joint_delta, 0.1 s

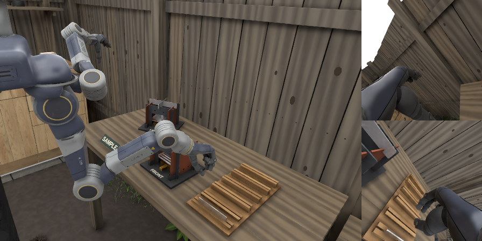R joints 12 16 22 108 7 -72 -41, 492 -417 158, 19 -34 -92, 98 2 19, 19, tips 15 30 124, 24 64 126, 6 64 125, -10 40 66, -21 39 60. L joints -43 84 57 118 -54 -68 -40, 520 338 449, 47 27 -84, -73 -42 -54, 96, tips 15 12 123, 21 -106 124, 4 -106 125, -13 -107 122, -28 -104 102. Torso joints 630. Base. Camera -112 -864 695, 65 63 -42, 72 -69 6

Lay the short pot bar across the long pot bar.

R542527528426510494424499i500500500m500499500r500500500l500500500 L500499501500501501500500 B500500500
